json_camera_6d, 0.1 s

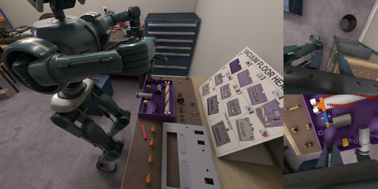R 44 -95 756, 3 75 66, -16 66 -73, 13. L -37 -333 894, 4 74 67, 99 7 -13, 40. Base. Camera 507, -4 -75 -66
{"right": {"position": [0.044, -0.095, 0.756], "rotation": [0.987, 0.078, -0.140, -0.156, 0.660, -0.735], "gripper": 0.013}, "left": {"position": [-0.037, -0.333, 0.894], "rotation": [0.140, -0.666, 0.732, 0.989, 0.066, -0.129], "gripper": 0.040}, "base": [0.000, 0.000, 0.000]}

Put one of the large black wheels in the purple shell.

{"right": {"position": [0.044, -0.091, 0.760], "rotation": [0.987, 0.078, -0.140, -0.156, 0.660, -0.735], "gripper": 0.009}, "left": {"position": [-0.037, -0.333, 0.894], "rotation": [0.140, -0.666, 0.732, 0.989, 0.066, -0.129], "gripper": 0.040}, "base": [0.000, 0.000, 0.000]}
